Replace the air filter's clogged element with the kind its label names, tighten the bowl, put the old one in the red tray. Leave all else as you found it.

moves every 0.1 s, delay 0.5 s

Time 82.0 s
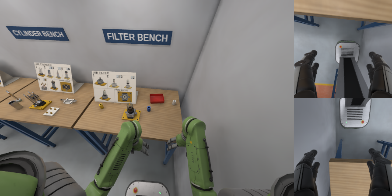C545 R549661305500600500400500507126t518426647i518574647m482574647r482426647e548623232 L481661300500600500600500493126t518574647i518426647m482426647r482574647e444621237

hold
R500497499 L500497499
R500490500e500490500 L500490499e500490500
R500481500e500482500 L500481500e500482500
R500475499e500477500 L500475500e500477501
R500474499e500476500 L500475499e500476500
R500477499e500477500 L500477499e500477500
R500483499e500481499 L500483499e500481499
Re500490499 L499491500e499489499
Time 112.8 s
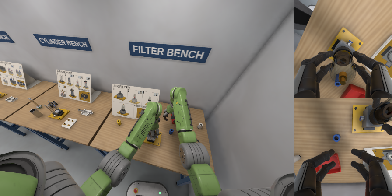C545 R543659355500600500403500524041t518471647i518529647m482529647r482471647e546615280 L507668335500600500485500599048t519532647i518468647m482468647r482532647e466617270

L499499499500554500500e500497501
L499500499500553500500e500502501
L499500499500553500500
L500499499500554500500
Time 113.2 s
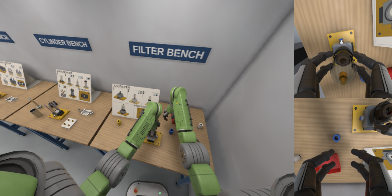C545 R543659355500600500403500524041t518471647i518529647m482529647r482471647e546615280 L507668334500600500559500581048t519532647i518468647m482468647r482532647e465614270

L500499499500550500500
L500499499500532499500
hold
hold
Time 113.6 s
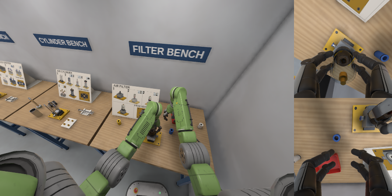C545 R543658355500600500403500524041t518471647i518529647m482529647r482471647e546614280 L507667334500600500599500515048t519532647i518468647m482468647r482532647e465612270

L499500499501500500500
Le501508502
L499499499500500500500
hold
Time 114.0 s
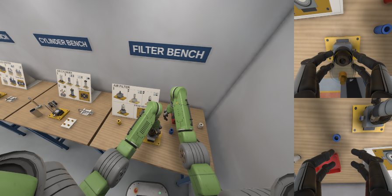C545 R543658355500600500403500524041t518471647i518529647m482529647r482471647e546614280 L507667334500600500594500467048t519532647i518468647m482468647r482532647e465610270

hold
Lt500497500i500503500m500503500r500497500
L500499499500499500500t500495500i500505500m500505500r500495500
Lt500495500i500505500m500505500
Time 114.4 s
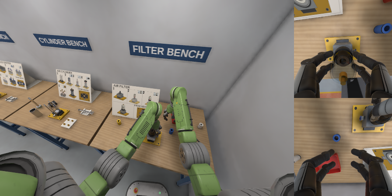C545 R543658355500600500403500524041t518471647i518529647m482529647r482471647e546614280 L507667335500600500594500467048t519532647i518468647m482468647r482532647e465611270

L500500498500498500500t500495500i500505500m500505500r500495500
L499500498500496500500t500495500i500505500m500505500r500495500
L499500499500493500500t500499500i500505500m500505500r500495500
L499500499500484500500t500499500i500501500m500501500r500499500
L499499499500474500500t500491497i500510497m500511497r500490497
